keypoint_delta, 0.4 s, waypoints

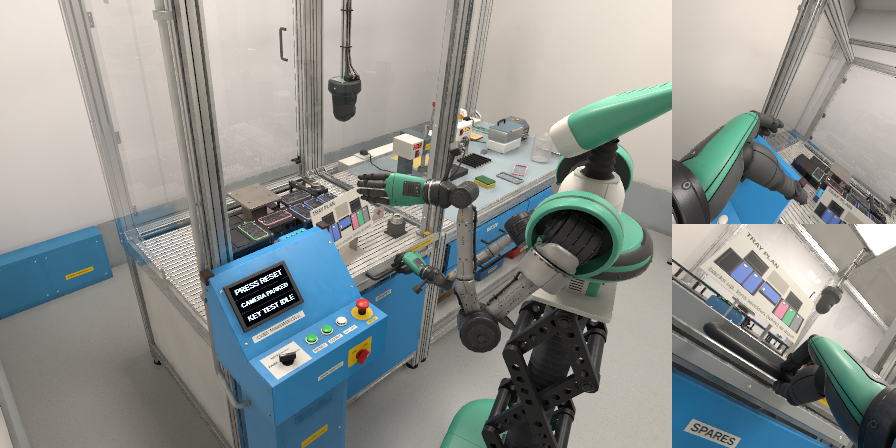R 247 1084 1519, -48 64 60, -41 -77 49, 4, tips 15 34 125, 21 53 126, 4 52 125, -12 51 122, -28 58 109. L 124 516 1082, -37 40 84, 92 25 29, 96, tips 15 12 123, 21 -106 124, 4 -106 125, -13 -107 122, -28 -104 102. Base. Camera 1093, 1 51 86, 100 -1 0

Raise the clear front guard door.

R501489499498497503502504498t506542479i497474488m501493495r501493497l501497499 L500500500
